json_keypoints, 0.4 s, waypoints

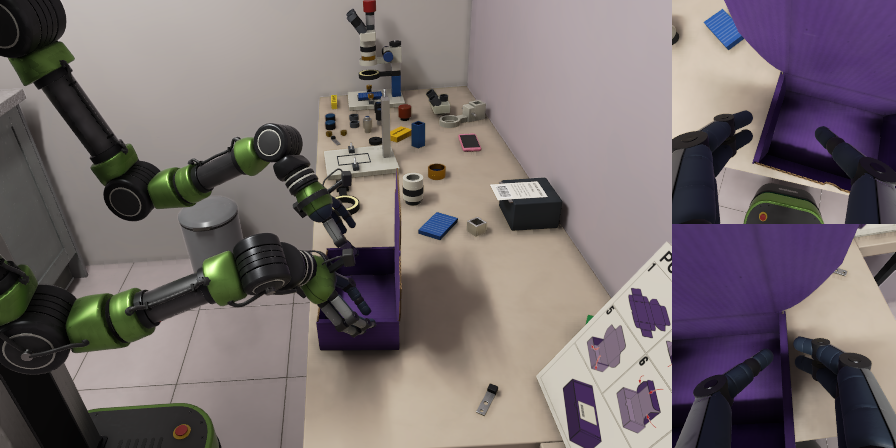R 661 -100 840, 64 -5 -77, -7 -100 0, 23, tips 0 -21 145, 12 19 147, -12 19 147. L 646 93 879, 50 11 -86, 11 -99 -7, 68, tips 0 43 145, 12 -42 147, -12 -42 147. Base. Camera 647 -809 1482, -2 85 -53, 100 -2 -8
{"right": {"points": [584.8, -94.3, 931.9, 662.8, -78.9, 839.5, 659.6, -121.4, 839.6], "thumb": [0.0, -20.6, 145.3], "index": [11.5, 19.0, 146.6], "middle": [-11.5, 19.1, 146.6]}, "left": {"points": [585.9, 79.9, 982.2, 650.9, 49.5, 876.3, 641.3, 137.2, 882.2], "thumb": [0.0, 43.3, 145.4], "index": [11.5, -42.2, 146.7], "middle": [-11.5, -42.2, 146.7]}, "base": [0.0, 0.0, 0.000]}

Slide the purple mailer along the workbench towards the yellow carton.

{"right": {"points": [593.5, -90.8, 899.9, 671.6, -84.5, 807.9, 668.9, -113.1, 808.1], "thumb": [0.0, -12.8, 145.4], "index": [11.5, 11.5, 146.7], "middle": [-11.5, 11.5, 146.7]}, "left": {"points": [571.5, 134.8, 987.1, 636.2, 111.4, 879.0, 610.2, 196.9, 882.0], "thumb": [0.0, 43.8, 145.4], "index": [11.5, -42.8, 146.8], "middle": [-11.5, -42.8, 146.7]}, "base": [0.0, 0.1, 0.000]}
